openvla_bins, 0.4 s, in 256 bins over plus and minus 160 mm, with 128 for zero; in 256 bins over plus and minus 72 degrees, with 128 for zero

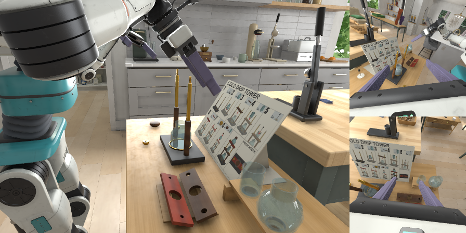R 91 -83 576, 59 71 38, 18 35 -92, 80. L -142 -291 947, 50 63 -59, -66 -16 -73, 128. Base. Camera 448, 3 -94 -35

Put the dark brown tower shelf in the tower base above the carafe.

126 156 132 137 145 140 149 128 128 128 128 128 128 255 128 128 128
